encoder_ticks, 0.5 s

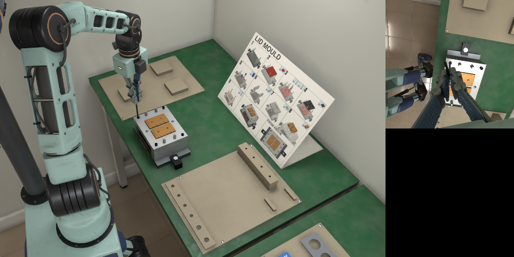R joints -89 25 -36 103 16 58 102, 262 404 179, 0 -2 -100, 82 57 -1, 4. Torso joints 337. Base. Camera 115 -566 1059, 23 64 -73, 94 -33 1
1037,2331,1640,3223,2236,2709,3209,4,337,0,0,2048

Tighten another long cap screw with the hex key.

1158,2304,1795,3223,2155,2699,2522,0,336,0,0,2048
